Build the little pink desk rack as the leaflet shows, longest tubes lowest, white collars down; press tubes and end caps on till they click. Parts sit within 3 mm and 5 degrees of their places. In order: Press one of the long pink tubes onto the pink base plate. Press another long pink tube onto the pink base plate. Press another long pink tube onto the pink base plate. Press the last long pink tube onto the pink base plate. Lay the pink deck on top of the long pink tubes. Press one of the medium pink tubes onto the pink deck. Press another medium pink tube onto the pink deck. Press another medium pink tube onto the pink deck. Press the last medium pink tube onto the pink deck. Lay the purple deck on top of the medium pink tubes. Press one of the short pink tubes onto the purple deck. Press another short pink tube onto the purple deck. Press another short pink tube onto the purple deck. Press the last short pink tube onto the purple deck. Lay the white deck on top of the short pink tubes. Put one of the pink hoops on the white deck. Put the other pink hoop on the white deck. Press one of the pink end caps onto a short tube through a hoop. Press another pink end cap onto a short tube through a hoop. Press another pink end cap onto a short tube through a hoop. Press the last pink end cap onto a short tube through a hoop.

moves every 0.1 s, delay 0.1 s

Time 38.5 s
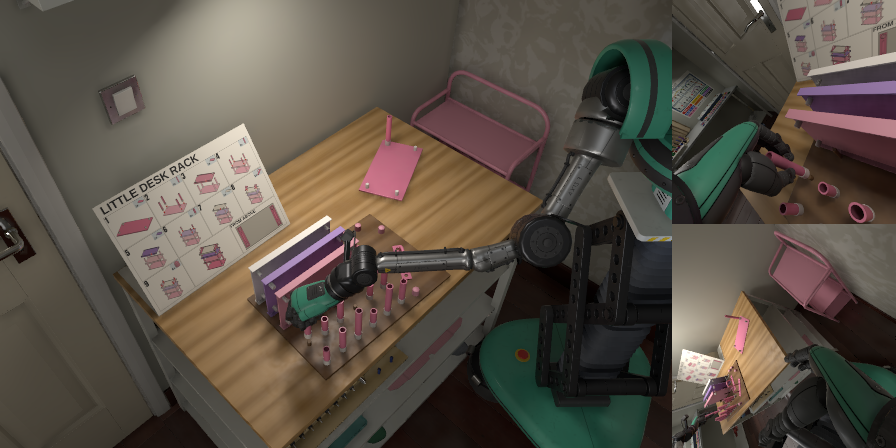C549 R694729533414513450473572564096t515488623i521606624m504606625r487607622l472604602e795701474 L484761416495600499599505510008t515466624i524444625m506443625r490460562l479460556e595705417

L510447530500499497500t501486496i499506498r500500497l500500498
L513455539501499497500m500508497l500500498
L516464547i498507498r500499497l500500498
L518471552501499497500m500508496l500500498e499501501
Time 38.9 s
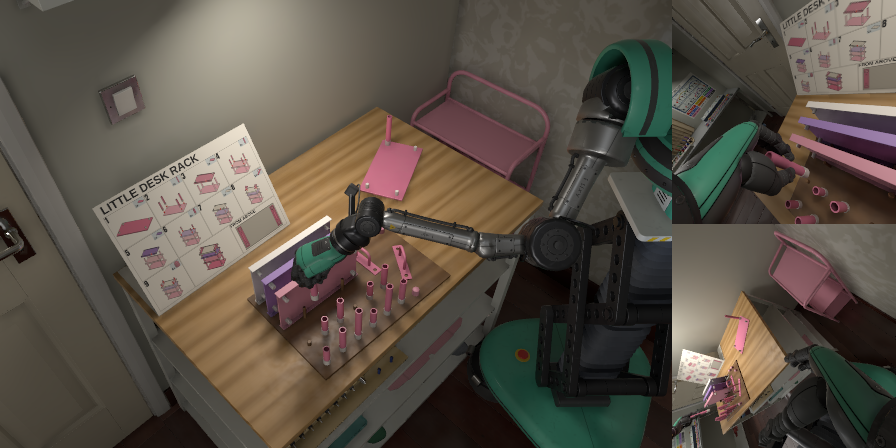C549 R694729533414513450473572564096t515488623i521606624m504606625r487607622l472604602e795701474 L489742431498600500599502512007t516465624i524444625m506443626r490460559l479460553e597704414

L520479556t500486495l500499498
L521484558
L522489559500500498500r499499499l500499499
L522493559
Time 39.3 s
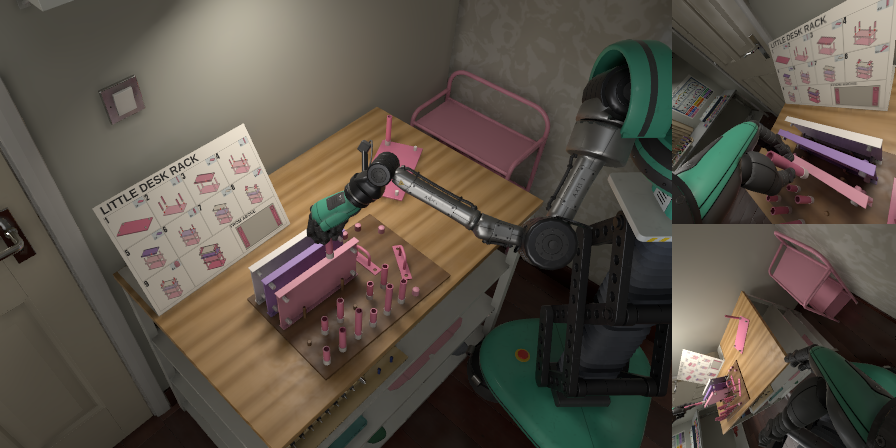C549 R694729533414512450473572564096t515488623i521606624m504606625r487607622l472604602e795701474 L497735453500600500599500513007t515465624i524444626m506443625r490459557l478459551e595706417

L523497559501500498500e491506515
L523499559r500499499e489505517
L524501558e488506519
L524503558500500499500e488507522
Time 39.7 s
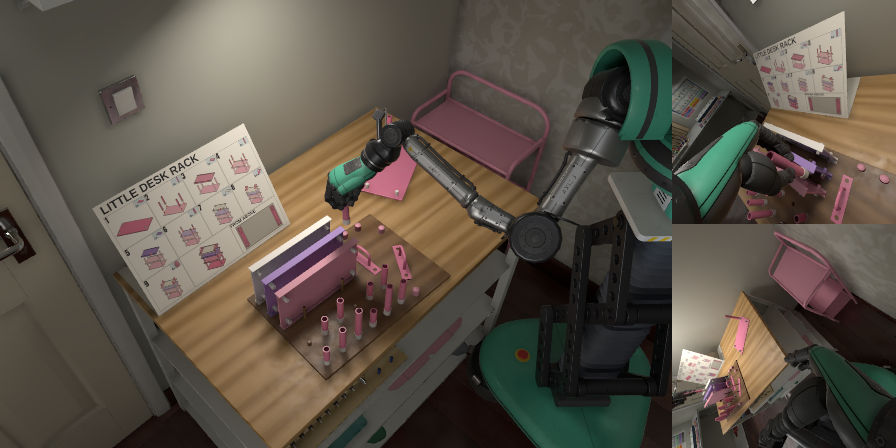C549 R694729533414513450473572564096t515488623i521606624m504606625r487607622l472604602e795701474 L506734477501600500599499513007t515465624i524444626m506443625r490458556l478458551e591709424

L525505557e487506524
L525506557501500499500e487505526
L525508556e487505528
L525508556e487505531
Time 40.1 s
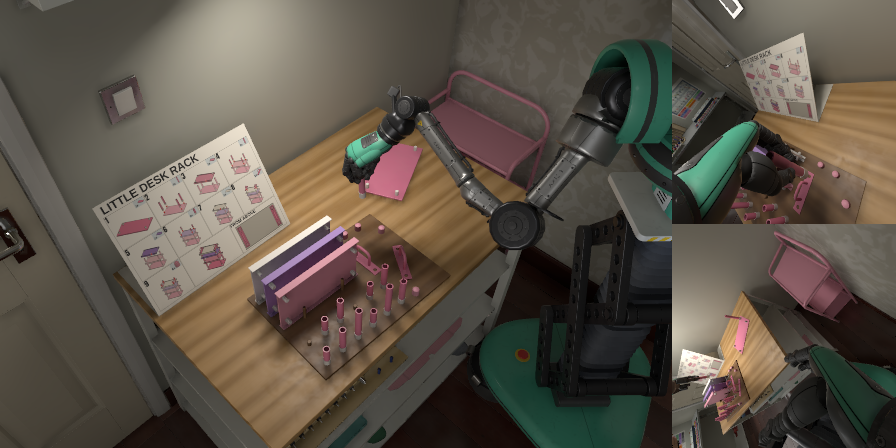C549 R694729533414513450473572564096t515488623i521606624m504606625r487607622l472604602e795701474 L516737501502600500599498513007t515465624i524444626m506443625r490457556l478458551e586711434

L526509556e488504533
L526510556e490504535
L526511556e492503537
L527512555e494503540
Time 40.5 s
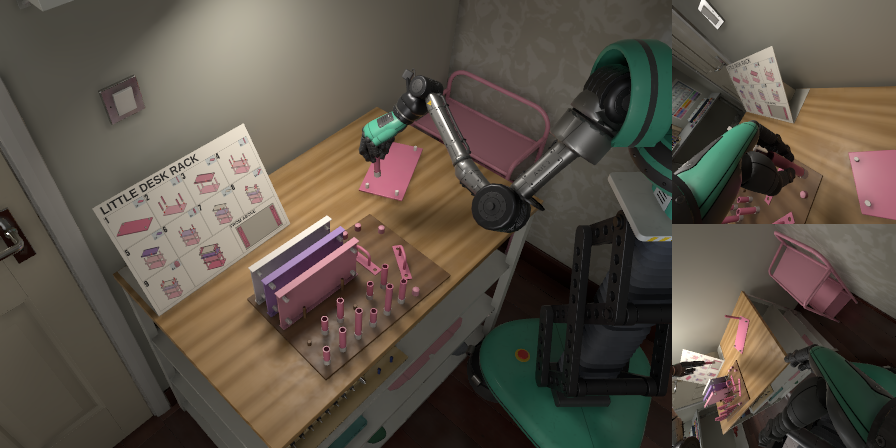C549 R694729533414513450473572564096t515488623i521606624m504606625r487607622l472604602e795701474 L527740524502600500599498513007t515465624i524444626m506443625r490457556l478458551e582713449

L528513555
L528513554
L528514554501501501500
L529514554
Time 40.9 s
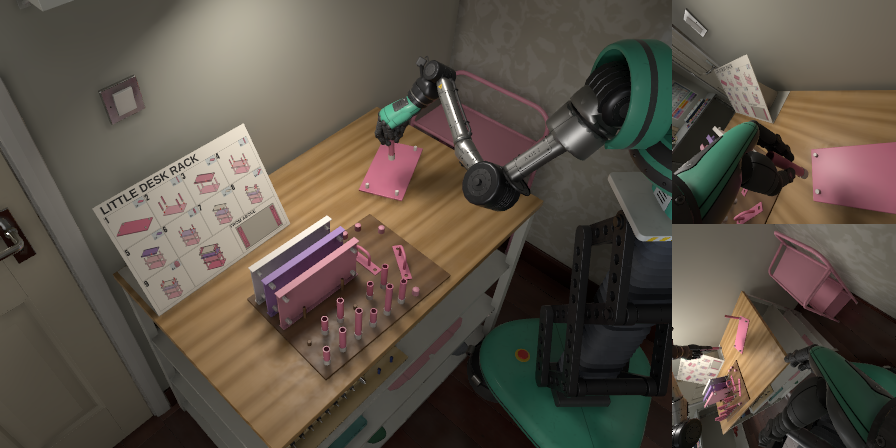C549 R694729533414513450473572564096t515488623i521606624m504606625r487607622l472604602e795701474 L538746546501600500599499513007t515465624i524444626m506443625r490457556l478458551e582714467

L530515553500501501500
L530516553500501501500
L530518552501501502500t499486495
L530520551501501503500
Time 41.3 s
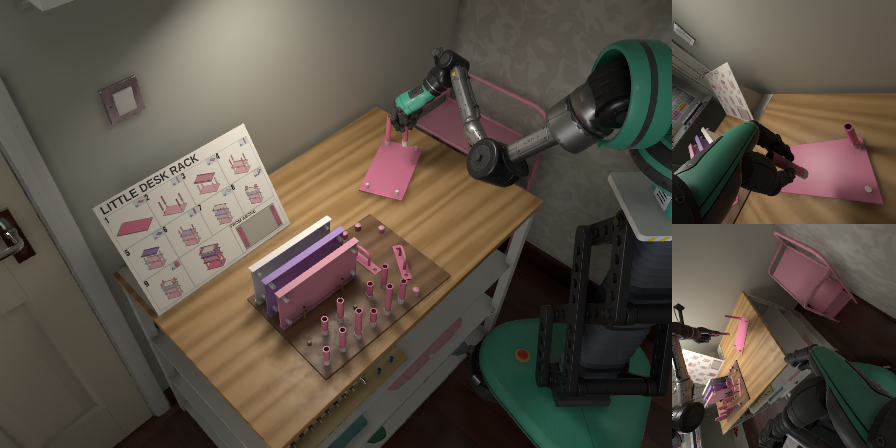C549 R694729533414513450473572564096t515488623i521606624m504606625r487607622l472604602e795701474 L550753568499600499599501512007t515465624i524444626m506443625r490457556l478458551e589714486

L529526545500502503500
L525530537500502504500
L516527522
L506519508
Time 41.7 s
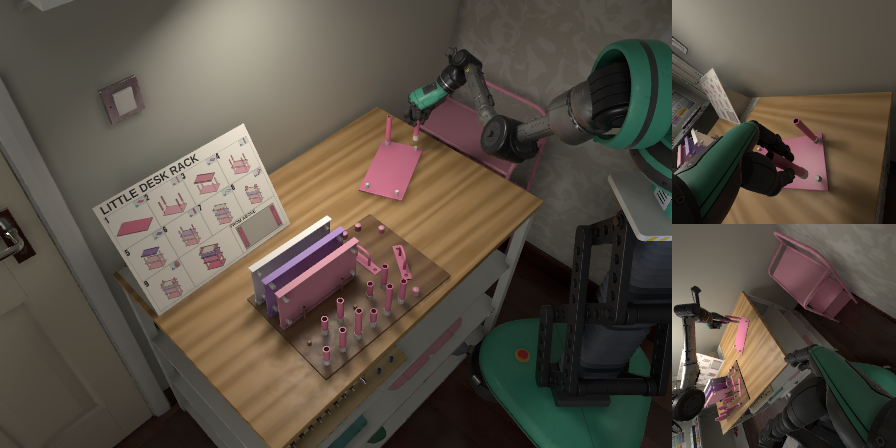C549 R694729533414512450473572564096t515488623i521606624m504606625r487607622l472604602e795701474 L559763583494600498599506510007t514465624i523444625m506443625r490457556l478458551e599711501

L500511500
L500506498
hold
hold
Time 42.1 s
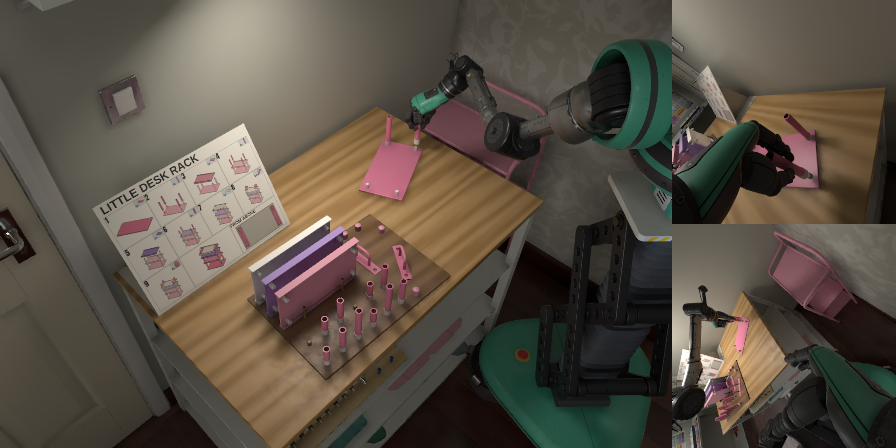C549 R694729533414513450473572564096t515488623i521606624m504606625r487607622l472604602e795701474 L559766583494600499599506510007t514465624i523444625m506443625r490457556l478458551e599711501

L500500500
hold
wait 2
L499504500
L498507501
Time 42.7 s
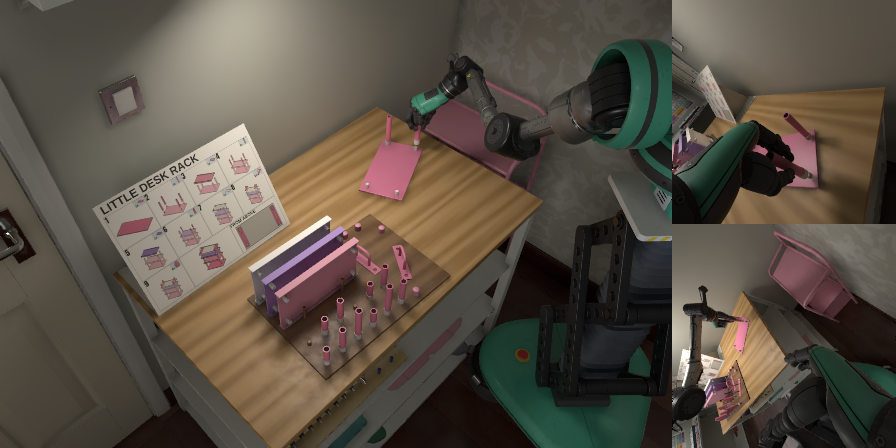C549 R694729533414513450473572564096t515488623i521606624m504606625r487607622l472604602e795701474 L559766583494600499599506510007t514465624i523444625m506443625r490457556l478458551e599711501

L499507501
L500506500
L500508500t501486496m500509496
L500510499
